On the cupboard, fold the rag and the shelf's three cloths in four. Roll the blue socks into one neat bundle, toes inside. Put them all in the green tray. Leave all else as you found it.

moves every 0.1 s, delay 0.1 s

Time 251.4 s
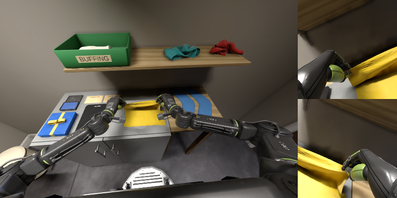C548 R516621353465579550494444583000t515556618i525551624m503553624r487550621l473552609e607590284 L459623347527579555507555417000t515456624i522448626m502453624r487453622l472451609e388604254

R503507478505500501500 L504508478505500501500
R503508479505500501500 L504508478505500501500
R503508481504500500500e504505489 L503508480504501500500e500505481
R503509483504500500500e503504491 L503509482504500500500e500504483
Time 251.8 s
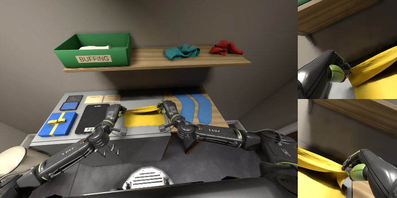C548 R517624345465575556494438578000t515556618i525551624m503553624r487550621l473552609e609594278 L461626338526575561507562422000t515456624i522448626m502453624r487453622l472451609e389608244

R502510484504500501500 L503510483504500500500
R502511485504500501500 L503511484504500500500
R503512485503500500500 L502512484504500501500
R503513485503500500500 L502513485504500501500
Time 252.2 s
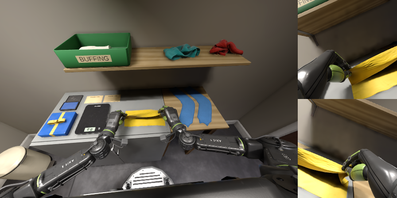C548 R518628339464571560494434575000t515556618i525551624m503553624r487550621l473552609e611596273 L462630332526572565507566425000t515456624i522448626m502453624r487453622l472451609e390610237

R502513487503500500500 L503513487503500500500
R501511489503500501500 L502512489503500500500
R501508492 L501509491
R501506495501500500500 L501505494501500500500
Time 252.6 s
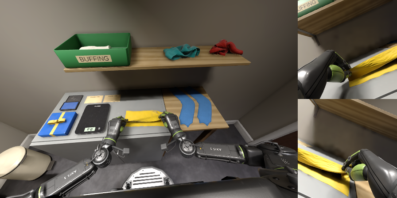C548 R520634332464568564495430571000t515556618i525551624m503553624r487550621l473552609e610599269 L463636326525568569506570429000t515456624i522448626m502453624r487453622l472451609e392612230

hold
R500500499
L500500500
hold
hold
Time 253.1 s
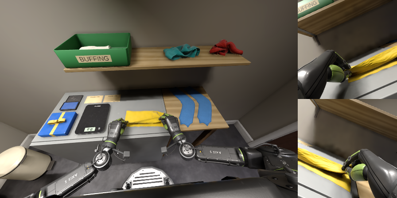C548 R520636331464567565495429570000t515556618i525551624m503553624r487550621l473552609e610600268 L463638324525567570506571429000t515456624i522448626m502453624r487453622l472451609e393613228

hold
hold
R500500501
hold
hold
R500499500
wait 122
Re500502496
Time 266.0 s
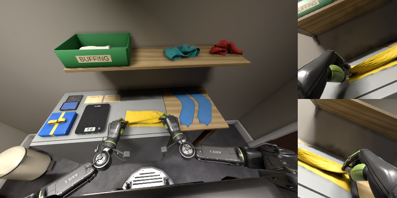C548 R520636331464567565495429570000t516556618i525551624m503553624r487550621l473552609e610600268 L463638324525567570506571429000t515456624i522448626m502453624r487453622l472451609e393613228

Re499508487
Re498512479
R500499499501500500500e497513477
R500498500e496513476
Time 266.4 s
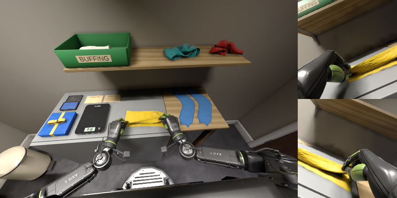C548 R520636331464567565495429571000t516556618i525551624m503554624r487550621l473552609e610603262 L463638324525567570506571429000t515456624i522448626m502453624r487453622l472451609e393613228

Re494514476
Re493514475
Re491514475
Re489513474
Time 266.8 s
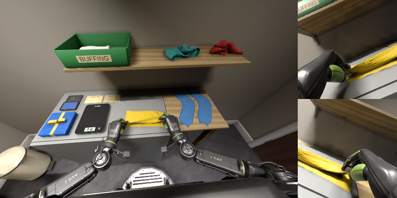C548 R520636331464567565494429570000t516556618i525551624m503554624r487550621l473552609e608609252 L463638324525567569506571429000t515456624i522448626m502453624r487453622l472451609e393613228

R499499500e487513474
R500499500e487512476
R501499500500499500500e494505487
R500498500501497500500
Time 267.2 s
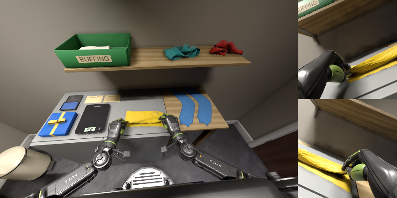C548 R520636331464567565494429570000t516556618i525551624m503554624r487550621l473552609e602614241 L463638324525567570506571429000t515456624i522448626m502453624r487453622l472451609e393613228

R501498501501494500500
R502498502500492501500
R502497502500489501500
R502496501501487500500
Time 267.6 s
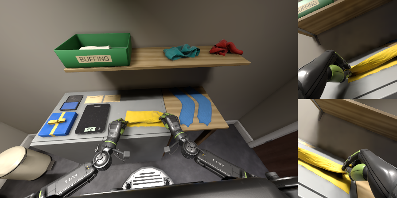C548 R520635332459566562489429569000t516556618i525551624m503553624r487550621l473552609e605612241 L463638324525567570506571429000t515456624i522448626m502453624r487453622l472451609e393613228

R502495501501486500500
R502494502501485501500
R501494503501484501500
R502496503500483500500
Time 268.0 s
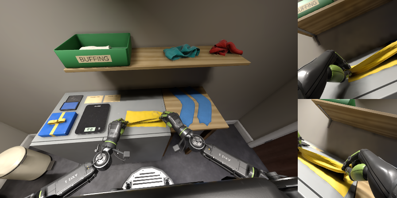C548 R520633332446565553475427564000t516556618i525551624m503553624r487550621l473552609e609608243 L463638324525567570506571429000t515456624i522448626m502453624r487453622l472451609e393613228

R503497502500483500500
R503496502500483500500
R502494502501484501500
R502494503501485501500
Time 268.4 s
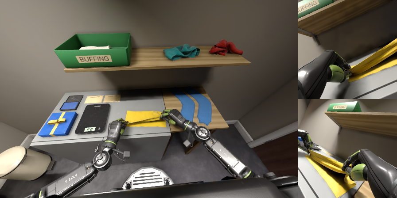C548 R521632333434565538460427555000t515556618i525550623m503554624r487550621l473552609e601615239 L463638324525567570506571429000t515456624i522448626m502453624r487453622l472451609e393613228

R501495502501485501500
R501495502501487500500
R501496502500489500500
R501496502500491500500
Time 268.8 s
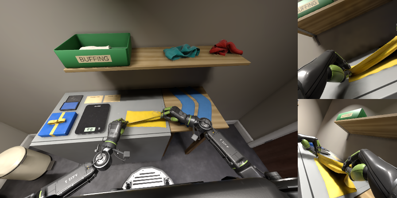C548 R521630333427563525451426545000t516556618i525550623m503553624r487550621l473552609e600616246 L463638324525567570506571429000t515456624i522448626m502453624r487453622l472451609e393613228

R501497501500494500500
R501498500500496500500
hold
hold
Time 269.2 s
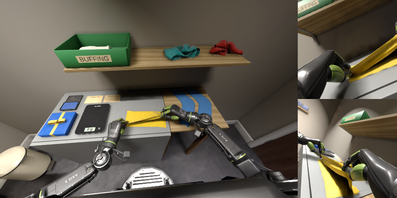C548 R521629333424563516446426539000t515556618i525550623m503553624r487550621l473552609e600615250 L463638324525567570506571429000t515456624i522448626m502453624r487453622l472451609e393613228

hold
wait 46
R501500499 L499499500
R501502498
R501505497
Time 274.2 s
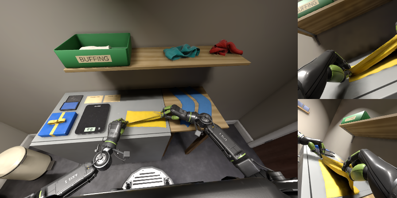C548 R521629333424563516446426539000t516556618i525550623m503553624r487550621l473552609e601615250 L463638324525567569506571429000t515456624i522448626m502453624r487453622l472451609e393613228

R501506496 L499498500
R501506495 L499498501
R501506495 L500498501
R501505496 L500498500
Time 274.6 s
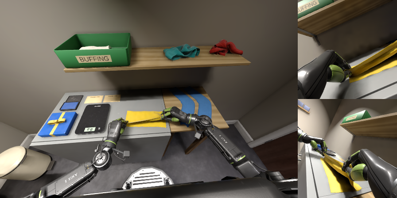C548 R521632331424564516446426539000t515556618i525550623m503553624r487550621l473552609e600616249 L463637324525567570506571429000t515456624i522448626m502453624r487453622l472451609e392612228

R500503496 L500498500t505467482
R500501497t502508495i495492497m501496498r500502500l500502501 L499498500t504476488i497517492m502504497r500497500l500498501
R501499498t500491503i496500500m500502500r500507501l499507501 Lt502492496i499506497m501498499r500494500l499495501
Rt500479506i498508502m500506501r500508500l500507500 L500498500t500509500i499492500m501489501r500488500l500487501
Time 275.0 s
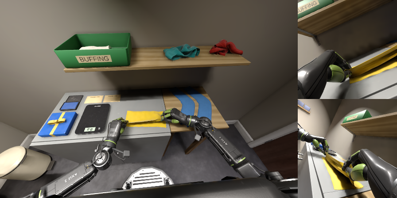C548 R522633330424563516446426539000t515555618i523551624m503554624r487551621l472553609e600616247 L463637325525567570506571429000t516456624i524449626m503452625r488452622l472450609e392612229

R501498498t501476506i498510501r500508500 L500498499t499507501i498496500m501492501r500493500l500494500
Rt501469507i497514502m502512502r500508500l500508500 L499497499t500515501i498488499m502486501r500489500l501490500
R501498499t502471505i499511501m502509501r500505500 L499497499t500507500i499494499m501494500r500495500l501495499
R501498499t500490501i499507500m501507500r500506500l500508500 L500497499t500508500i499492500m500492500r500492500l501494499
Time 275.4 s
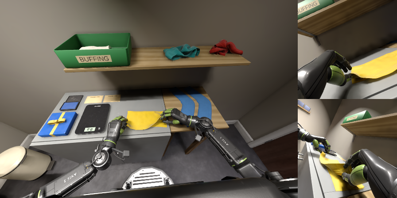C548 R522633330424564516446426539018t515530625i521563625m504563626r487562621l472563609e600616247 L463636324525567570506571429013t515467625i521439625m505439625r487439621l472438610e392612228

R501497498i500504500m500504500r500505500l500506500 L500497499l500494500
R501497498i500503500m500503499r500506500l500506500 L499497499t500506500i500494500m499494500r500493500l500492500
R502497499i500502500 L498496499
R503496498500501499500m500501500 L498495499499500500500m500498500
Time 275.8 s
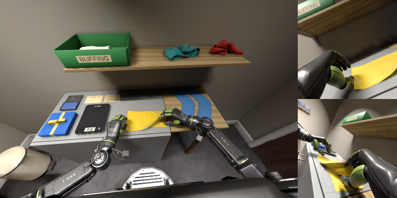C548 R523632329424563516446426539029t515524625i521568625m504569625r487569621l472571610e601615246 L463635324525567570506571430027t515474624i521432625m504432625r487432622l473430609e392612228

R505495497499503498500e506496492 L496493498497499501500
R509493496499506496500 L494490498495499501500
R512491495498508494500 L493488497492498502500
R514489494498509493500 L491486497490498503500
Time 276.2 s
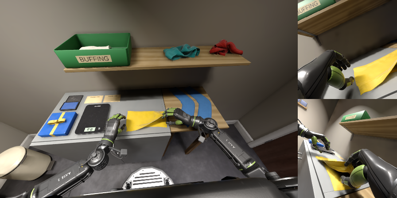C548 R526630328429567520445429543030t515524625i521569625m504570625r487570621l472572609e604613243 L461632323524572566506566426030t515475624i521431625m504431625r487430622l473428609e389609229

R515488494498510493500 L490485497489498503500
R515488495497511493500 L489485497489497503500
R514489495497511493500 L490486497489497502500e489487516
R513491496498510493500 L491487497490498502500
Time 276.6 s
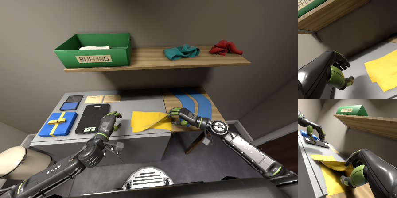C548 R533625326440575527445437555030t515524625i521569625m504570625r487570621l472572609e616600239 L456626321518582554507554416030t515475624i521431625m504431625r487430622l473428609e384604235

R509491496498508494500t500497499i500503500m500502500r500502500l500503500 L492489497491498502500t500503500i500498500m500497500r500498500l500498500
R504491496499505497500e523441530 L494492498494499502500
R505494498500504498500e512455524 L496495499496500501500i500498500r500498500
R506498500499503498500
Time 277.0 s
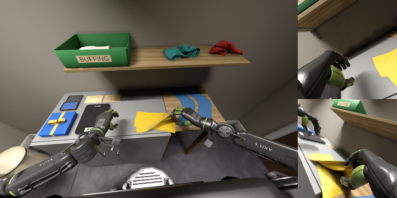C548 R537622324448580531447441561034t515522624i521571625m504571625r487572621l472574610e628576247 L453622320515588545507544411033t515477624i521429625m504429625r487429622l473426609e381600240

R503500500 L499498500
hold
hold
hold
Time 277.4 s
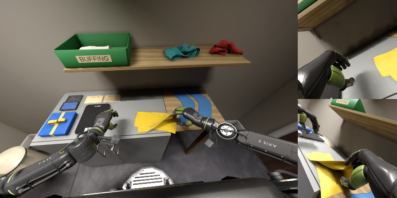C548 R539622324451581532447443563035t515521624i521572625m504572625r487572621l472575609e630570250 L453622320515589543507543410035t515478624i521428625m504428625r487428622l473426609e380599241

hold
L499500500
L499500501
hold
L499499500
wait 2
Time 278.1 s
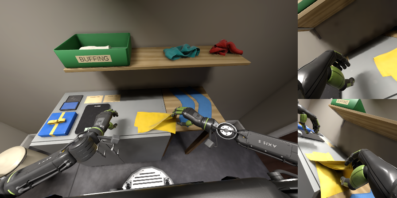C548 R538622324450581532447443563035t515521624i521572625m504572625r487572621l472575609e630570250 L452622320515589543507543410035t515478624i521428625m504428625r487428622l473426609e380599241

Lt500501501i500498501m500501500
Lt500508502i499490502m500510494r500505498l500501500
Lt500520501i497479501m501525477r501519487l503514496
Lt500528499i495476499m502524462r502530467l506532480
Lt500525497i495479497m501514463r502525454l506532462
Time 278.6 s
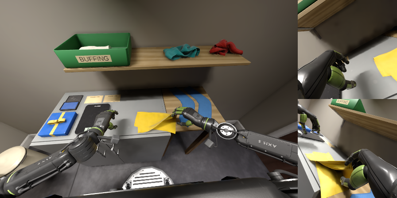C548 R538622324450581532447443563035t515521624i521572625m504572625r487572621l472575609e630570250 L453622320515589543507543410048t515492626i519411627m505448608r488443612l475437606e380599241

Li497487497m501504478r501510463l501518461
Lm501502491r501501481l501503476
Lm500501494l501499489
Lm500500496r500500498l501499496
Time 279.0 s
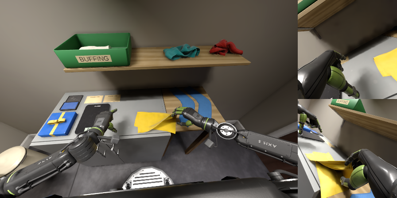C548 R538622324450581532447443563035t515521624i521572625m504572625r487572621l472575609e630570250 L453622320515589543507543410071t514512623i515395624m506457578r490460568l478462563e380599241

R499498500 L500499500499500500500t501497501i500503501r500500498l500499497
R499495500 L500498501499500499500t501487503i500513503m500500497r500500497l500500498
R498492501501498500500 L499496502498501497500t500496501i500505501m500500499r500500499l500500499
R496488502501497499500 L499495502497502494500t500496501i500501500
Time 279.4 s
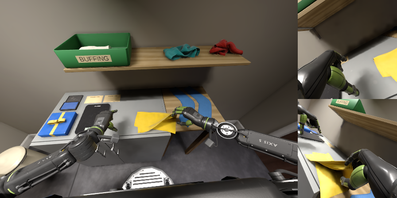C548 R538621324450581532447443563035t515521624i521572625m504572625r487572621l472575609e630569250 L453621320516589542507542409059t515505625i515405627m506457573r490460565l479461559e380599241

R495484502500496499500 L499493503497503492500t500490502i500505501m500500499r500499499l500499498
R494479504501495499500 L499491505496503491500t500497499i500496498m500500501r500500501l501500500
R492479503501494499500e500486511 L499491505495503490500t500497500i500500499r500500501
R493479503501495499500e500485511 L499491504495504490500t500494500i500503500m500500499r500500499l500500499
